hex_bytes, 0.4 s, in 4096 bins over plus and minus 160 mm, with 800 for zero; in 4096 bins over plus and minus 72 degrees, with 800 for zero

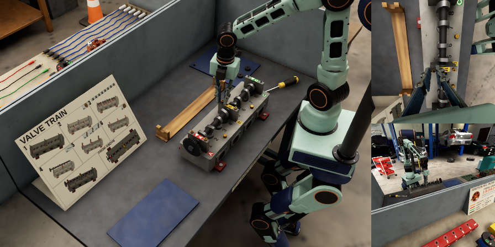R 142 970 1077, 1 100 -1, 92 -1 -39, 16. Base. Camera 1140, 0 72 70, 100 0 0

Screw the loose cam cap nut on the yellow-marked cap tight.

7FA7FB8017F77FE2B1E18800800800
